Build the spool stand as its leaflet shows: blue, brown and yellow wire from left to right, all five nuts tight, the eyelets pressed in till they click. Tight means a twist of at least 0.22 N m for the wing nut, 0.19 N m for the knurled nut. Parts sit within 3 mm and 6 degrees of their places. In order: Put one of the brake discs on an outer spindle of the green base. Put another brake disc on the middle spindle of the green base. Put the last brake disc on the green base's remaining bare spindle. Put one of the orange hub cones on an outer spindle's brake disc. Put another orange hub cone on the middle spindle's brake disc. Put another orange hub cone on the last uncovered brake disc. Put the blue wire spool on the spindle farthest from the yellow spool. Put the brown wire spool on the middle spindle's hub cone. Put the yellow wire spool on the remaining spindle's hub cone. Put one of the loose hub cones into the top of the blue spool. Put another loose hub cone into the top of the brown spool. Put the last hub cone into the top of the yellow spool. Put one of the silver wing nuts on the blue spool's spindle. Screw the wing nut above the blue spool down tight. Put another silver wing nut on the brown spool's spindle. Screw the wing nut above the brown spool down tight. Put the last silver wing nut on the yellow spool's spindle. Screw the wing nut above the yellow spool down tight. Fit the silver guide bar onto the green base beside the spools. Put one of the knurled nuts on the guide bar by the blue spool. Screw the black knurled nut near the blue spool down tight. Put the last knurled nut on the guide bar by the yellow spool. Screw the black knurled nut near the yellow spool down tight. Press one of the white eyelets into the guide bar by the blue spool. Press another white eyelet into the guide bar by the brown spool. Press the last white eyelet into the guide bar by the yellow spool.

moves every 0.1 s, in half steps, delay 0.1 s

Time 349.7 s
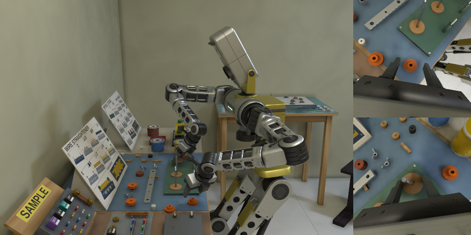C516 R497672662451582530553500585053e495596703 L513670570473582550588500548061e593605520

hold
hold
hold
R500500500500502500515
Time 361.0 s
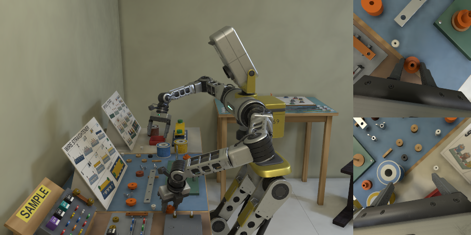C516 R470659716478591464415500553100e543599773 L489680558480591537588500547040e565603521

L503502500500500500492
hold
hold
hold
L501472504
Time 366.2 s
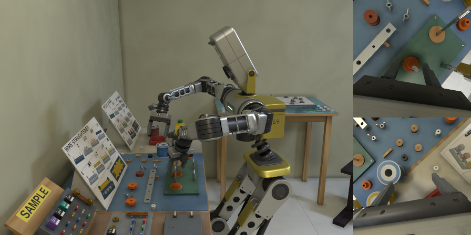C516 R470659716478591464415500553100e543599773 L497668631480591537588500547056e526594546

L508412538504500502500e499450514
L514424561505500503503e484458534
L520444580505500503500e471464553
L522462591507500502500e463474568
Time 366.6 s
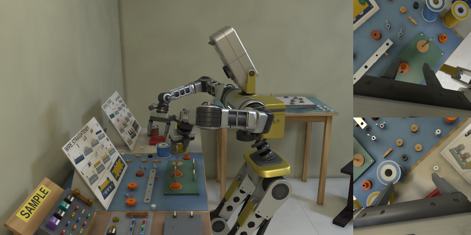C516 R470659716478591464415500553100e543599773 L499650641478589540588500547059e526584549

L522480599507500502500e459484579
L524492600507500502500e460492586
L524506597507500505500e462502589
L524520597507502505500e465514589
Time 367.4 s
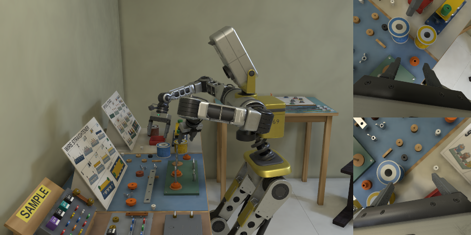C516 R470659716478591464415500553100e543599773 L509656681475584548588500547059e511585585

L506570526
L501554510504500502500
L498530501e498518504
Le500500503
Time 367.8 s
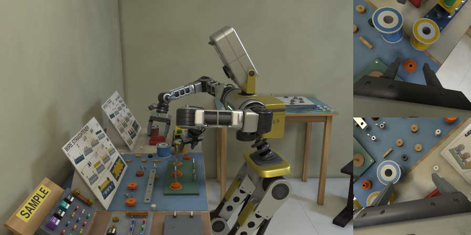C516 R470659716477591464415500553100e543599773 L510669686473582551588500547059e509598593

hold
hold
L500516500
L500530500
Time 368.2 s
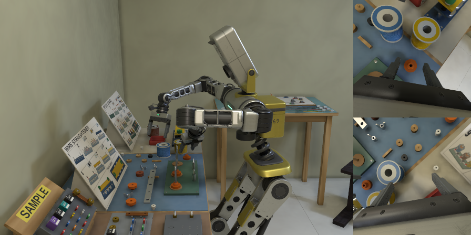C516 R470659716478591464415500553100e543598773 L510669686473582551588500547059e509598593

L503536500
L502534499
L500530500
L500524500
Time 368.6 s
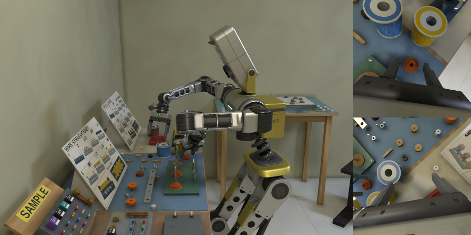C516 R470659716478591464415500553100e543598773 L510676686473582551588500547059e509603594

L500512500
hold
L500500500
L500500500500500500474
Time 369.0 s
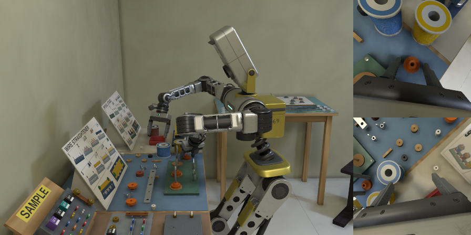C516 R470659716477591464415500553100e543598773 L510679686473582551588500547059e509606594

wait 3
L500500500500500500491
hold
hold
L499472498500498500500
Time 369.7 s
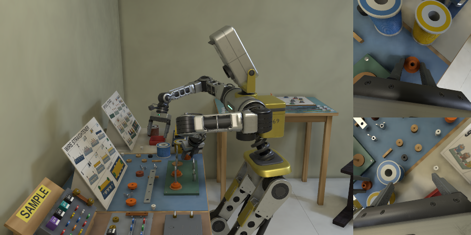C516 R470659716478591464415500553100e543598773 L510679686473582551588500547041e509606594

Re499500498 L497444497500496500500e499454496
L494422490499494498500
L489412481499490498500
L482410466500490500500
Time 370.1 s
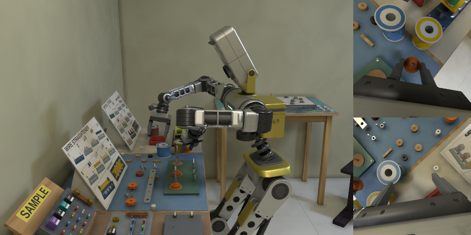C516 R470659716478591464415500553100e543598773 L510669685472582550587500549041e509598593

L476416452500490500500e515438446
L470428442500490500500e520442436
L465440433500490500500
L464460429500490500500
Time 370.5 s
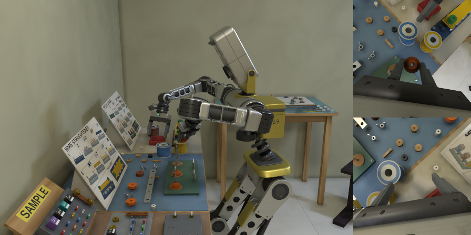C516 R470659716478591464415500553100e543599773 L504649674468582547582500557041e512585581

L466482434500490500500
L478506458
L489522481
L496518493500498500500
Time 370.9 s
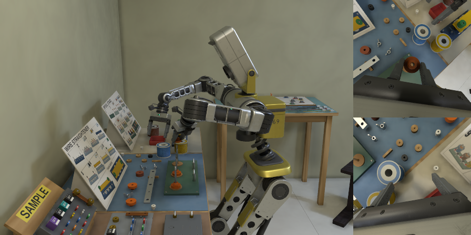C516 R470659716477591464415500553100e543599773 L498647662465582546579500561041e516583568

hold
hold
hold
L500508503
L501514504
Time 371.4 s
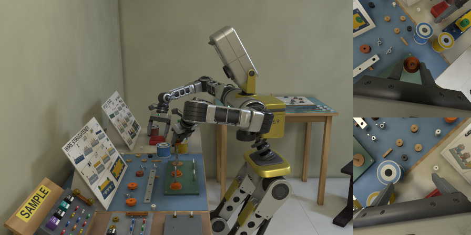C516 R470659716478591464415500553100e543599773 L498648662465582545579499562041e516584567

L501516504
L500516500
L500520500e497506505
L501530502
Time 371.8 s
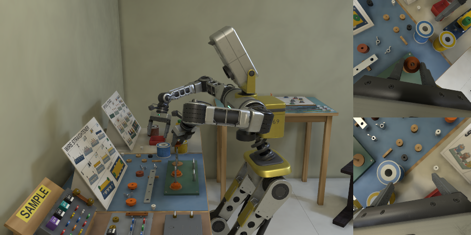C516 R470659716478591464415500553100e543599773 L498651662465582545579500562041e515586568

L500548500
L500564500
L500574500
L500572500498500501500e492546512
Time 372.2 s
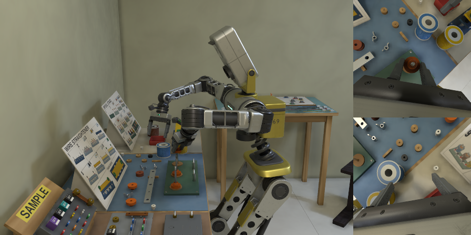C516 R470659716478591464415500553100e543599773 L498661662465582545579499562040e513593569

L500560500
L500542500
L500522500
L500508500
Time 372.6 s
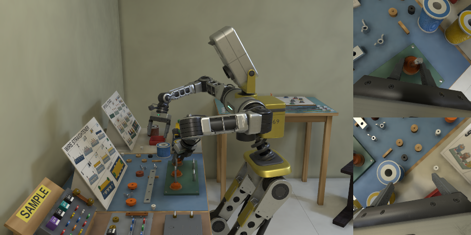C516 R470659716478591464415500553100e543599773 L498674662465582545579500562040e512602571

hold
hold
L500500500500500500516
hold
hold
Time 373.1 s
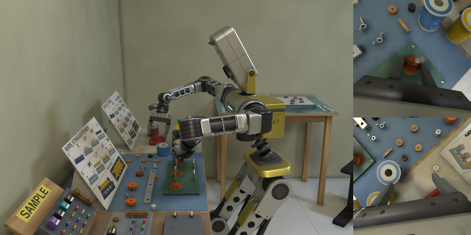C516 R470659716478591464415500553100e543599773 L498675662464582545579500562040e512603571

hold
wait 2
R502480496 L500472500
R505462488 L500444500
R517464465 L500418500e506436492
